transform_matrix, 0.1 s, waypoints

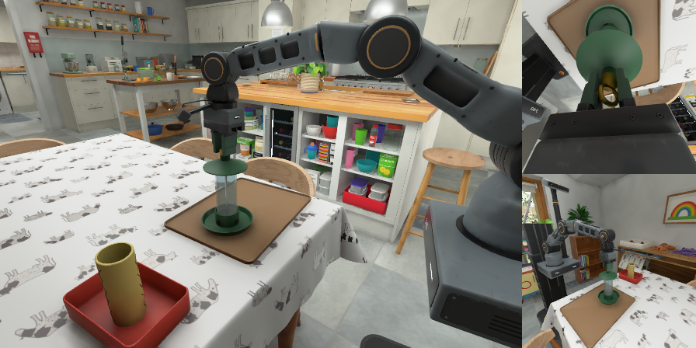R 665 57 228, 1 1 -100, 96 -29 0, 24. Camera 290 600 444, 41 -82 -40, -89 -45 1
matrix: 0.286 0.958 0.006 0.665 0.958 -0.286 0.008 0.057 0.009 0.003 -1.000 0.228; gripper: 0.024

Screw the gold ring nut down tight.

matrix: 0.103 0.995 0.008 0.664 0.995 -0.103 0.002 0.057 0.003 0.007 -1.000 0.233; gripper: 0.015
